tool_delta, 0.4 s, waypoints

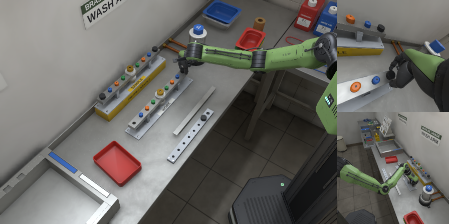R 87 1103 1136, 0 100 0, -18 0 98, 16, tips 6 25 124, 25 67 126, 6 45 69, -10 41 62. Base. Camera 1183, 1 79 62, 100 -1 0

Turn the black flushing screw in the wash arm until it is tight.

R500500500500500500484t503520499i499480496m500500500r500500500 B500500500
